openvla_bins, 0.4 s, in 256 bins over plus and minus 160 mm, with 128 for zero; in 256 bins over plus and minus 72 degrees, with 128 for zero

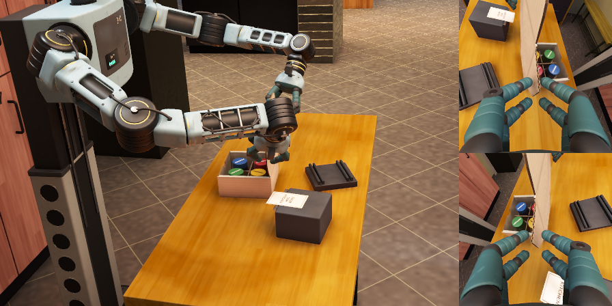R 94 -1 1421, -7 35 93, 99 12 3, 18, tips 18 -17 131, 19 17 131, -19 18 131, -19 -18 131. L 144 -110 1636, -33 92 -20, -92 -27 28, 11, tips 19 15 130, 19 -12 130, -19 -13 130, -19 13 130. Base. Camera 791, -8 -90 -44

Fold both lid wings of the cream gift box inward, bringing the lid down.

128 128 129 128 128 128 41 128 127 129 128 129 130 128 129 129 128 127 129 128 128 128 128 128 128 40 128 128 128 128 128 128 128 128 128 128 128 128 128 128 128
